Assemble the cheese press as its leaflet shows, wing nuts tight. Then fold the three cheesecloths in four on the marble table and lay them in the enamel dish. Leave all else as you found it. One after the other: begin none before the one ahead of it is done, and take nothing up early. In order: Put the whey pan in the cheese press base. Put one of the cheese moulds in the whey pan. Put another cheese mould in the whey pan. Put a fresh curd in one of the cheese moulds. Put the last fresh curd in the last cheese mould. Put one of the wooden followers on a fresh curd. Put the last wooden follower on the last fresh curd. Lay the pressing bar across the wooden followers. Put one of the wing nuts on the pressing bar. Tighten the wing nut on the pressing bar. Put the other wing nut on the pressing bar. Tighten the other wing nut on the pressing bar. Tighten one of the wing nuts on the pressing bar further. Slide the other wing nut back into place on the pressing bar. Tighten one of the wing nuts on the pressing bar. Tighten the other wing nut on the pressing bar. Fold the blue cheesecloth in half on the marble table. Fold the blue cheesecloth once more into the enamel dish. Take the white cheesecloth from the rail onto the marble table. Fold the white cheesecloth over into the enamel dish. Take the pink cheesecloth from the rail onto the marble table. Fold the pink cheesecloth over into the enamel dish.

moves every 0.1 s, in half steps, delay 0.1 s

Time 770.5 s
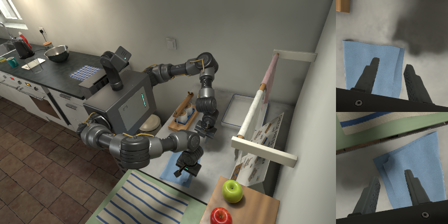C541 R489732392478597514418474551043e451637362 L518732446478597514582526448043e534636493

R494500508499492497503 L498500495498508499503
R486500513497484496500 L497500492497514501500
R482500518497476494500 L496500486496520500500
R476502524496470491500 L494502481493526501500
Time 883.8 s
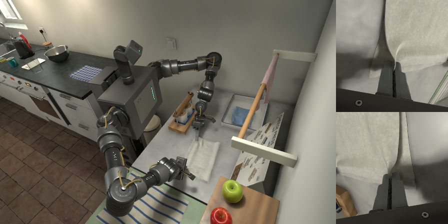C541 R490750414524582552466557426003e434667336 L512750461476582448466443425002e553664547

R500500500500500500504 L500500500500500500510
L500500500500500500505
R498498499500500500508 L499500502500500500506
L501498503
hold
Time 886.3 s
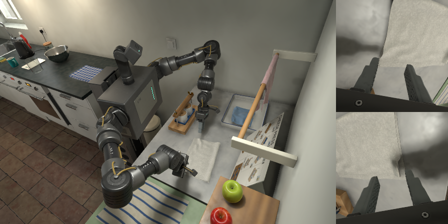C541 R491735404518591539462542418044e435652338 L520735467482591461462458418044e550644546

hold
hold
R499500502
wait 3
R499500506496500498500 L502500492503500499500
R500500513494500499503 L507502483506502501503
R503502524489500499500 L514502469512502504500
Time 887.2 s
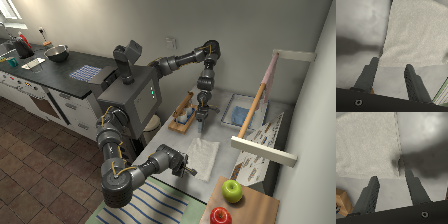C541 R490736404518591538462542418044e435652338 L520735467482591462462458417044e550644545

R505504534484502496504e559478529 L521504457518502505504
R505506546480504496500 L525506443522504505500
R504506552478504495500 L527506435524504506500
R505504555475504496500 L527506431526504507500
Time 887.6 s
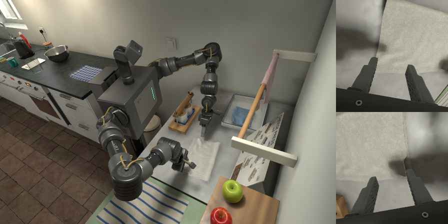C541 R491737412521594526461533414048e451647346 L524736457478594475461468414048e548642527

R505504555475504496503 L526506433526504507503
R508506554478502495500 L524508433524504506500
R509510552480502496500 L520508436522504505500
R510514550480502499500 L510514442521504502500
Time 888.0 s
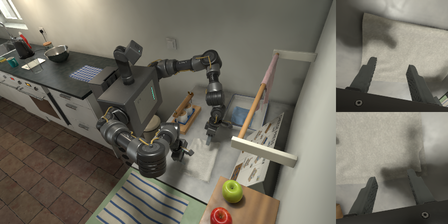C541 R492737422524596512460521411051e468643359 L529738445473596490461480410051e542643509

R512518549481502501500e583482621 L499516445518502500500
R517522545484502505500 L489522451515502497500
R518522543486502506500 L484524458514502496500
R516522538487502507500 L482524461512502495500
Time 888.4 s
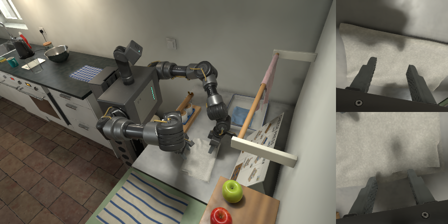C541 R496742432522597498459508409051e487640386 L529741433472596505459493409051e528648484

R515520533490502506500 L485520465510502494500
R512514524494500503500 L488514476
R507508517495500502500 L492508485504500497500
hold
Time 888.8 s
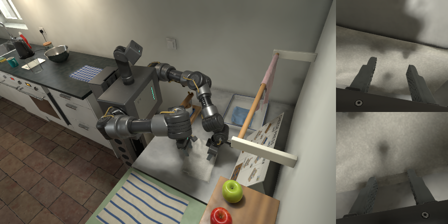C541 R498745438519598492458501409051e492642396 L526745427475596511458499409051e520652475

R501502503
hold
hold
hold
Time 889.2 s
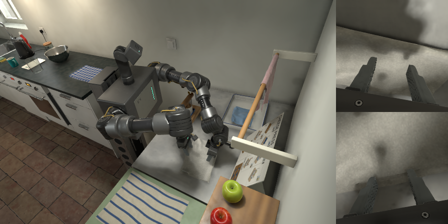C541 R498746439519598491458500409051e492642397 L526745426475596511458500409051e520652475

R500502500 L500504500
R500506500 L502508501
R500514500 L503514499
R503520499 L503518499
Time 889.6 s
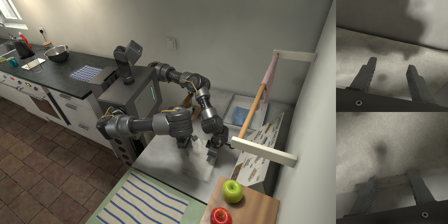C541 R498747439519598491458500409051e492643397 L526747426475596511458500409051e520654475

R503522499 L501522498
R503522499 L503524499
R500522500 L503524499
R503520499 L503522499
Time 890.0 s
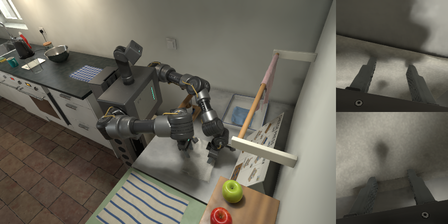C541 R499751439519598491458500409051e493648397 L526751426475596511458500409051e519657474

R501516498 L501516498
R501510498 L500510500
R500508500 L500510500
hold
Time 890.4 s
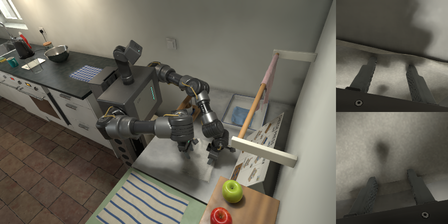C541 R499753439519598491458500409051e493649396 L527753426475596511458500409051e519659473

hold
R501508498502500501495 L500510500502500501495
hold
hold
hold
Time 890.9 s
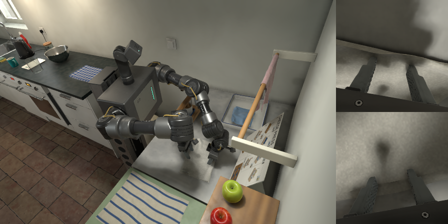C541 R499753438519598491457500409046e493650396 L527753426475596512458500409046e518659473

R502508501 L500510500500500500497
hold
R502508501500500500494 L500510500500500500496
hold
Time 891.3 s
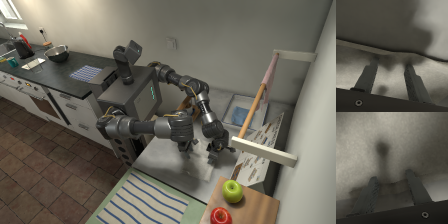C541 R499753438519598491457500409040e493650396 L527753425476596511458500409040e518659473

hold
hold
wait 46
R501508498500500500494 L500510500502500501494
hold
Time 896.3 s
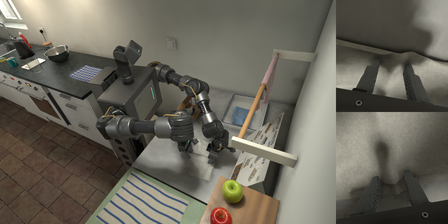C541 R499753439519598491457500410040e493650396 L527753425476596511458500409040e518659473

hold
hold
hold
hold
R500508500501500503494 L501510503500502500494
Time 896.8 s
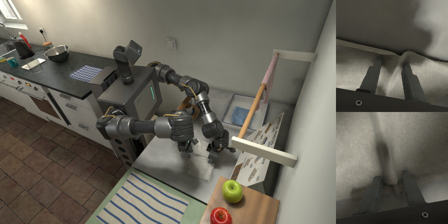C541 R499753438520598491457500410034e493650396 L527753425475596512458500409034e518659473

hold
R503508499500500500497 L499510502500500500497
L499510502502500501490
R501508498500500500496 L500510500502500501496
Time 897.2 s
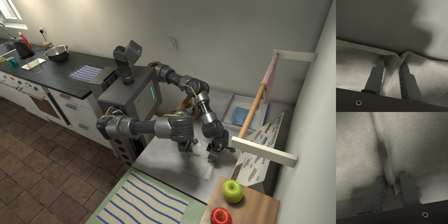C541 R499753439519598491457500410026e493650396 L527753426476596512458500409019e518659473

hold
hold
hold
R501508498499500502494 L500510500500500500495
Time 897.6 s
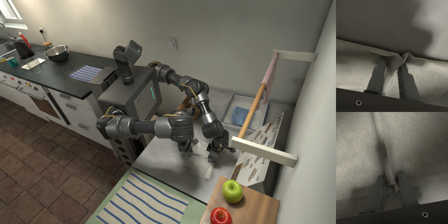C541 R499753439519598491457500410022e493650396 L527753426476596512458500409021e518659473

hold
L499510502500500500495
L500510500500500500497
hold
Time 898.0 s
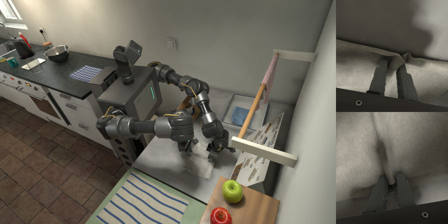C541 R499753439519598491457500410016e494650397 L527753426476596511458500409015e518659473

hold
R501508498502500501494 L500510500501500503495
hold
hold
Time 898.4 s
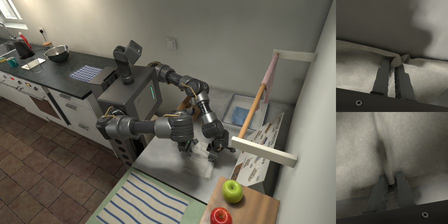C541 R499753438519598491457500410011e493650396 L527753425475596512458500409011e518659473

hold
R500508500500500500495 L501510503500500500494
R500508500500500500495 L501510503500500500494
L501510503
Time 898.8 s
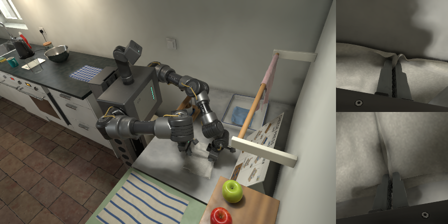C541 R499753438520598491457500410004e493650396 L527753425475596511458500409003e519659473

hold
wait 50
R500502500 L501504503
R500494500 L501496503
R502478501 L502480501501500498500
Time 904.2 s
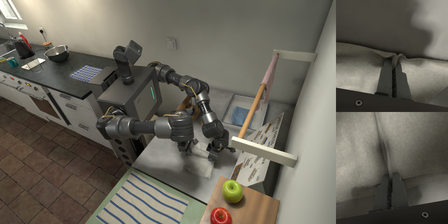C541 R499753438519598491457500410004e493649396 L527753426475596511458500409003e519659473

R500462500 L502462501
R497450501498500499500 L500448500
R499444502e487442507 L499442502498500499500
R500440500496496498500 L502440501498498499500
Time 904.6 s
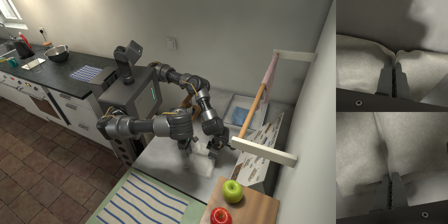C541 R499745438520598491457500410004e491640396 L527745425476596512458500409003e519651475

R504440497496494498500 L504440502496496498500
R503440495495492497500 L505442503495492497500
R504442493495490497500 L509442505493488496500
R507444490492486498500 L511444506492484498500
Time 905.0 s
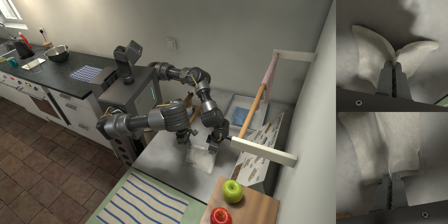C541 R500734438521597489460499408004e488631396 L527734426477597508460499408003e521644478

R510448489490484497500 L514446507490482497500e528458546
R514456487488482496500 L516458508489478499500e533466553
R515468488487478495500 L518468509488474498500
R522480484484474496500 L519480512486470497500
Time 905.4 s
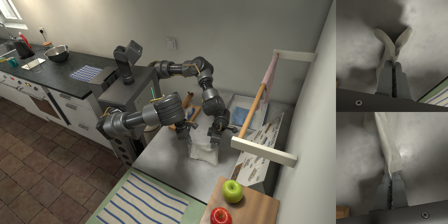C541 R501724436525596486470494405004e484622396 L530724427479598499472493404003e527636487

R525488484482472495500 L520486513483468493500
R525494482483470493500e499490511 L521494516483466493500
R525496482483470493500e496482516 L521496516482466495500
R525496482483470493500e492476519 L519496515482466495500
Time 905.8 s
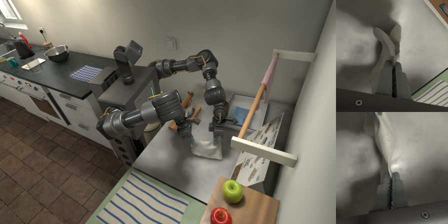C541 R507721432533592480491482402004e483618399 L535721430485597483496482402003e538636504

R525494482483470493500e493484512 L519494515482466495500
R525494482483470493500e498494504 L521494516483466493500
R525494482483470493500e500498496 L521494516483466493500
R525496482485470494500 L520496513482466495500
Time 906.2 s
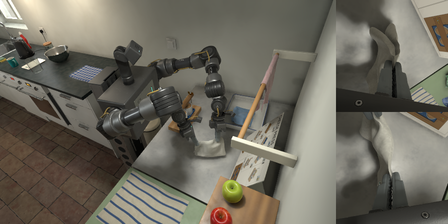C541 R512719428541588477510470405004e482616400 L539719433495595468518470406003e544637516

R525496482485470494500 L519496515484466496500
R525496482483470493500 L521496516484466496500
R525494482483470493500 L521496516483466493500
R523496483485472494500 L518496514485470494500
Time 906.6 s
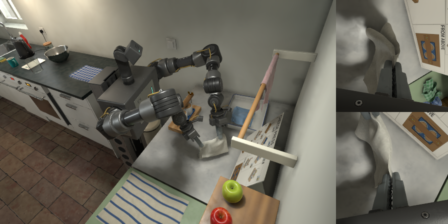C541 R516719425548585477526461412004e482617398 L542719436505591459536460416003e546639523

R519496485487476495500 L515496510487474495500
R515498490491484495500 L512498507490480497500
R510496494495490497500 L508500506495488497500
R504498497 L504498505498494499500
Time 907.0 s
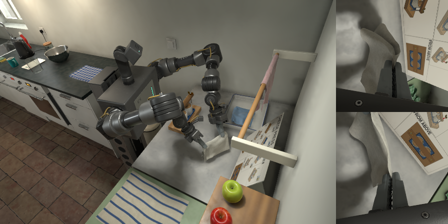C541 R521718422555581478539452422004e482619395 L546718438517586452550451429003e548641529

hold
hold
R500500500
hold
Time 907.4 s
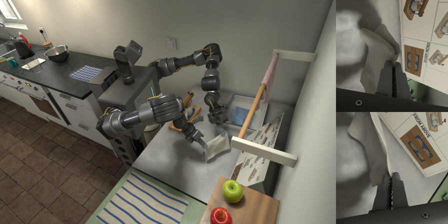C541 R521718422555580478540451423004e481619394 L546718438518586452551450430003e548641529

R500500500500498500500
hold
hold
hold
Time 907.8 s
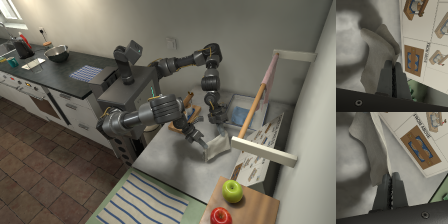C541 R521718422556580479541451423004e481619394 L546718438518586452551450429003e548641529

hold
hold
hold
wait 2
R498504504 L498506504
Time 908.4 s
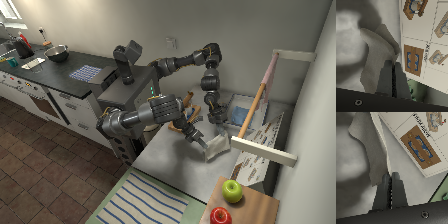C541 R521718422556580479541451423004e481619394 L546718438518586452551450429003e548641529

R495510509502500501500 L496512507
R492520516504500502500 L493520514504500502500
R491528522505500503500 L492526520505500503500
R486536527504498505500 L488536527507500504500
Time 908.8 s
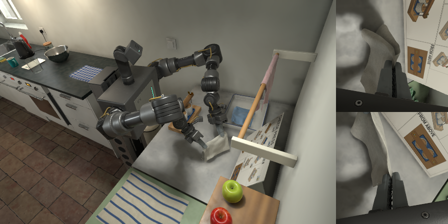C541 R520721424555581480541453422004e483622395 L545721441517587454551452428003e549643530

R486542531506498505500 L486542531507500504500
R485544533507498504500e522530523 L484544535507500504500e507518508
R485544533507498504500 L485544533506500505500e504516509
R483544532506498505500 L484544535508500506500
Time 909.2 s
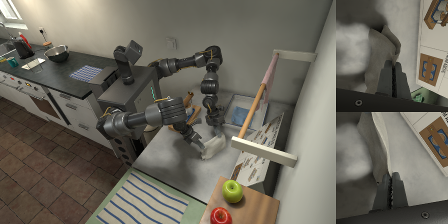C541 R517730431552584484544458421004e488628400 L542730447514590458552457426003e550647531

R483544532506498505500 L485544533508500506500
R485544533507500504500 L485544533507502504500
R485544533509500505500 L485544533507502504500
R485544533508498506500 L485544533507500504500
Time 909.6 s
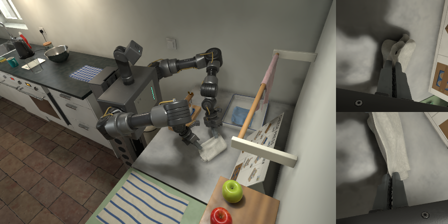C541 R514738436550586488545462419004e491634403 L540738453511592462553462424003e551650533

R484542530506498505500 L485542533507500504500
R485540528505498503500 L485540528507500504500
R487534525505498503500 L487534525506500505500
R491524518 L491526518
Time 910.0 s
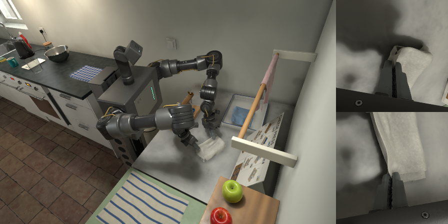C541 R511747443547588493548468418004e495644406 L536747460508594467554468422003e552657535

R494514511504500502500 L493516512504500502500
R496506507 L497506505
L499502502
hold
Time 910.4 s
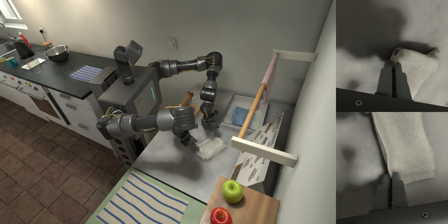C541 R510749445546588494548470418004e496646407 L536749461507594468554469422003e552658535

R500500500
hold
R501498498 L500496500
R501492498 L501490498
R502480496502498501500 L502480496502500501500
R504468493504498502500 L505470494
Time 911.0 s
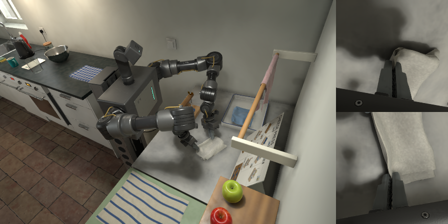C541 R511748444546588494548470418004e495645405 L536748461507594468554469422003e552657535

R507458490 L507458490504500502500e495460493
R508448489504500505500e476450469 L508448489505500503500
R509442487504500505500 L509440487505500503500
R511436488505498503500 L512438486505500503500
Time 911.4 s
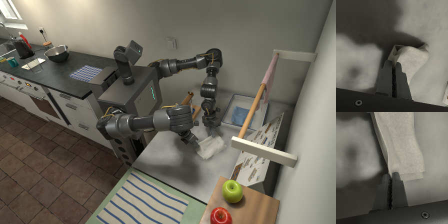C541 R512741443545589497549472417004e492639401 L537741460506595470555472421003e551651534

R512434486505498503500 L513434484504500505500
R513428484506498505500 L513430484506500505500
R515424481506500505500 L514424482507500504500
R515422481506498505500 L515422481507502504500
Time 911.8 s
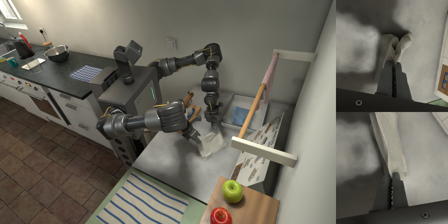C541 R515726440542591501551477417004e482626388 L540726456503597474556477420003e548639531

R514426482505498503500e451452460 L515424481507502504500e480446483
R513434484505500503500e455458470 L513434484505500503500e480452483
R510448489505500503500 L510448489504500502500e482462486
R508464493 L506466492504500502500
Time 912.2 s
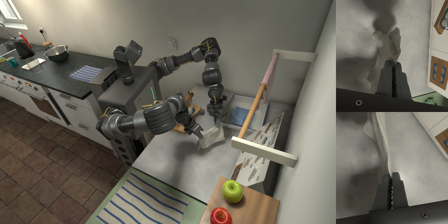C541 R517711436540592505552482416004e473618381 L543711453501598478556481419003e544630528

R505480496 L505480496
hold
hold
R500500500
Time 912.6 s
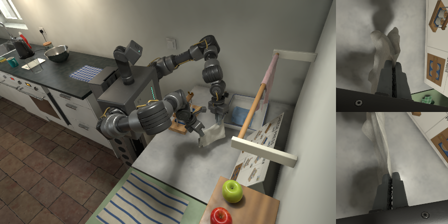C541 R518708435539592506552483416004e472616380 L543708452500598479556483419003e543628527

hold
hold
hold
hold
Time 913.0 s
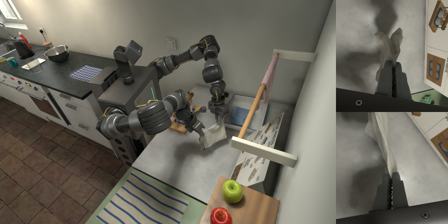C541 R518708435539592506552483416004e472616380 L543708452500598479556483419003e543628527

R500500500
hold
hold
hold
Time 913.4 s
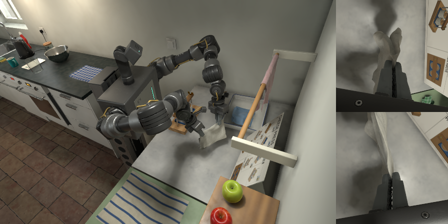C541 R518708435539592506552483416004e472616380 L543708452500598479556483419003e543628527

B500500501
B501500507
B504500520
B507500536
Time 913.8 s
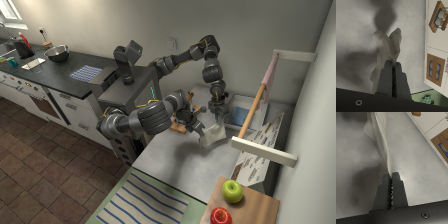C541 R519708436539592506553483417004e475616381 L544708453500598479556483419003e543628530

B510500551
R504500505 L504502505 B512501562
L502500505 B514501570
B514501574
